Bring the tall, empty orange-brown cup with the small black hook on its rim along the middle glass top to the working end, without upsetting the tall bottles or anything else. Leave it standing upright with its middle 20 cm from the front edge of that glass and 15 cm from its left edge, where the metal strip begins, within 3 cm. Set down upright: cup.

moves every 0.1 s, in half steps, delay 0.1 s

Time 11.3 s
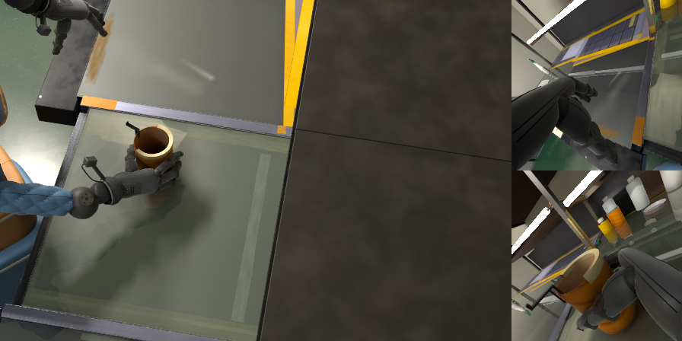C556 R459914535523528593597500476094t517491623i529605624m506599625r483599621e357868484 L414876589500600500419500442096t517513622i529394623m506393625r482393621e346853633

R495496491t501490496i501513493m500513497r499513497
R492496479t500483491i502519485m500516493r499515495
R488496465t500481491i502520485m500516491r498515492
R486490449t500484489i502514487m500518487r499514490
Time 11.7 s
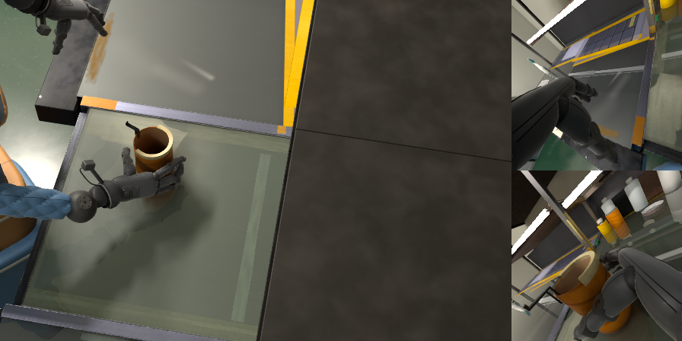C556 R458914532523528593597500476096t517479618i531619616m506614621r481613617e356868483 L414876589500600500419500442096t517513622i529394623m506393625r482393621e346853633

R483484436t500486490m500512491r498514489
R480476428m500510492r499511491
R479466426t500497497m500505496
R483456436t500499498
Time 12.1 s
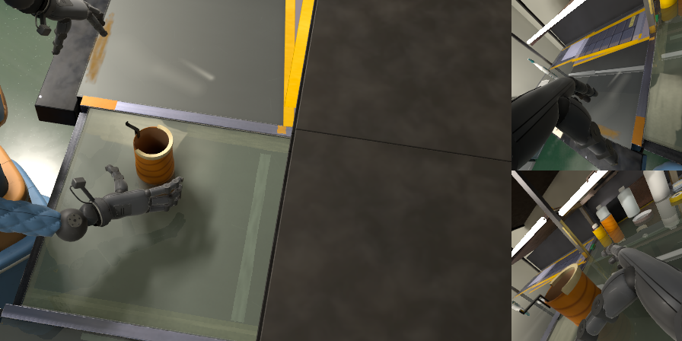C556 R454909515523528593597500476096t517464608i532630606m506630608r480630605e351864473 L414876589500600500419500442096t517513622i529394623m506393625r482393621e346853633

R486452447
R489454461
R491460473e488480467
R494476487
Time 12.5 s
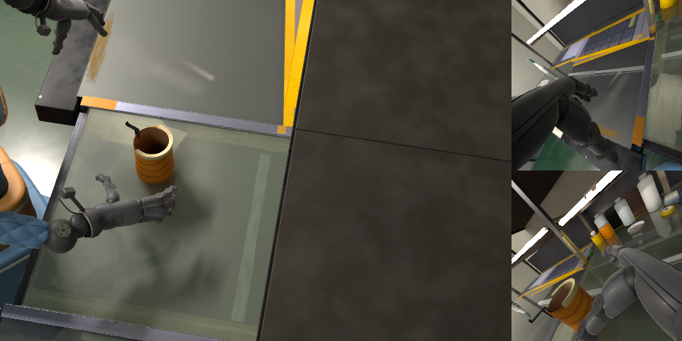C556 R452901507523528593597500476096t517464607i532630606m506631608r480630604e348860467 L414876589500600500419500442096t517513622i529394623m506393625r482393621e346853633

R496490496
hold
hold
hold
